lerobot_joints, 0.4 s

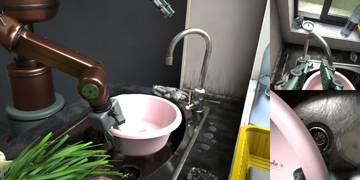R joints -13 34 -2 74 49 -47 31, 314 -584 132, 30 8 -95, -72 -64 -28, 6. L joints 60 -12 -67 70 22 -56 -139, 539 -412 558, 44 -60 -67, -80 -59 0, 26. Torso joints 671. Camera 156 -1244 646, 28 87 -40, 95 -30 1
{"right_j1.pos": -13.2, "right_j2.pos": 34.5, "right_j3.pos": -2.3, "right_j4.pos": 74.2, "right_j5.pos": 48.9, "right_j6.pos": -47.2, "right_j7.pos": 31.1, "right_grip.pos": 4, "left_j1.pos": 60.4, "left_j2.pos": -12.2, "left_j3.pos": -67.4, "left_j4.pos": 70.3, "left_j5.pos": 21.8, "left_j6.pos": -55.6, "left_j7.pos": -139.2, "left_grip.pos": 19, "t1.pos": 670.8}

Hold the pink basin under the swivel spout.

{"right_j1.pos": -13.4, "right_j2.pos": 34.6, "right_j3.pos": -2.2, "right_j4.pos": 74.2, "right_j5.pos": 50.0, "right_j6.pos": -46.8, "right_j7.pos": 30.1, "right_grip.pos": 0, "left_j1.pos": 60.4, "left_j2.pos": -12.2, "left_j3.pos": -67.4, "left_j4.pos": 70.3, "left_j5.pos": 21.7, "left_j6.pos": -55.6, "left_j7.pos": -139.2, "left_grip.pos": 19, "t1.pos": 670.8}
